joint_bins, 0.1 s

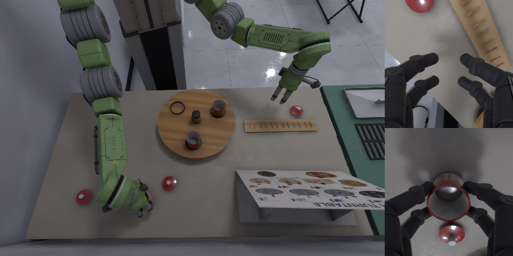R joints 6 31 18 41 145 108 -52, 620 -253 43, 0 0 -100, -98 -19 0, 37, tips 19 -27 146, 18 26 146, -18 26 145, -18 -27 146. L joints 30 -16 65 57 130 135 -135, 435 405 120, 0 0 -100, 59 -81 0, 28, tips 19 22 147, 18 -22 147, -18 -22 147, -18 22 147. Torso joints 779. Base. Camera 748 -76 774, -41 12 -90, 34 94 -3

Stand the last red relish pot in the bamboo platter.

128 128 128 128 128 128 128 45 128 128 128 128 128 128 128 128 128 128 128 128 128 128 128 128 128 128 128 57 128 128 128 128 128 128 128 128 128 128 128 128 128 128 128 128
